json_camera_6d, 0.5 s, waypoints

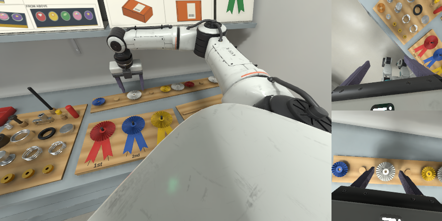R -179 -119 607, -6 47 88, 97 -17 16, 91. L -367 147 90, 0 69 72, 35 -67 65, 128. Base. Head -52 46. Camera 415, 0 -70 -72
{"right": {"position": [-0.179, -0.119, 0.607], "rotation": [-0.221, -0.867, 0.446, 0.973, -0.167, 0.157], "gripper": 0.091}, "left": {"position": [-0.367, 0.147, 0.090], "rotation": [-0.936, -0.252, 0.247, 0.353, -0.674, 0.649], "gripper": 0.128}, "base": [0.000, 0.000, 0.000], "head": [-0.902, 0.801]}

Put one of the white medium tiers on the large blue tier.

{"right": {"position": [-0.183, -0.114, 0.618], "rotation": [-0.235, -0.870, 0.434, 0.969, -0.175, 0.174], "gripper": 0.091}, "left": {"position": [-0.367, 0.147, 0.090], "rotation": [-0.936, -0.251, 0.248, 0.353, -0.674, 0.649], "gripper": 0.128}, "base": [0.000, 0.000, 0.000], "head": [-0.901, 0.800]}
